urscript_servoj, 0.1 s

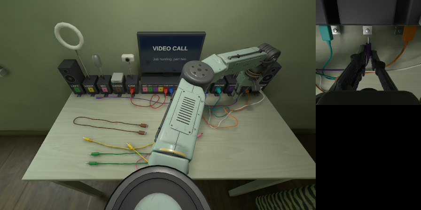R joints 13 96 97 55 -96 -87 -68, 753 -432 52, 6 0 -100, 1 -100 0, 11. Torso joints 614. Base. Head 0 50. Camera 233 0 579, 65 0 -76, 0 -100 0
servoj([0.2276, 1.6730, 1.6881, 0.9524, -1.6693, -1.5166, -1.1800])
rq_move(233)
set_torso([0.614])
set_base([0.000, 0.000, 0.0000])
set_head([0.0016, 0.8675])

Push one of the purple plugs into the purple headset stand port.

servoj([0.2220, 1.6713, 1.6885, 0.9547, -1.6657, -1.5115, -1.1795])
rq_move(239)
